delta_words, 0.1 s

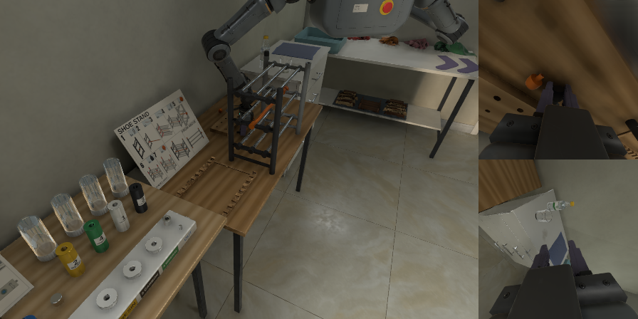R 576 394 1712, -66 50 56, -40 -87 30, 40. L 22 843 1309, -9 100 -1, 10 0 -99, 23. Base. Camera 862, 0 62 78, 100 0 0

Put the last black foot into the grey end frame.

R right 0 L right 1 up 29 away 1 tipaway 0 close 22 B500500500
